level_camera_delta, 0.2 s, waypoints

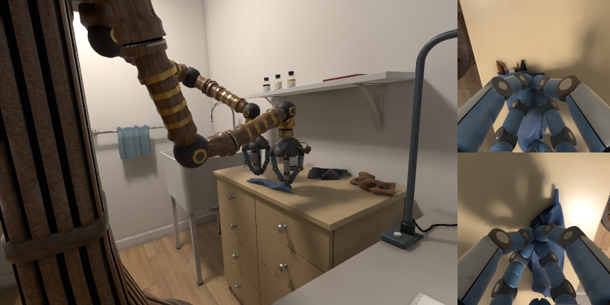R 224 301 925, 2 100 6, -97 1 26, 3, tips 0 -11 181, 14 1 181, 0 12 181, -10 -1 181. L 122 297 1076, 7 100 -1, 26 -1 97, 2, tips 0 10 180, 11 0 181, -1 -11 181, -12 0 181. Base. Camera 494, -1 18 98, 100 7 0

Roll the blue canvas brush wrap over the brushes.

R497496498501500499497t500516491i478499487m501477487r523501486 L497497498499500499498t500494497i491501495m500509495r509501495 B500500500
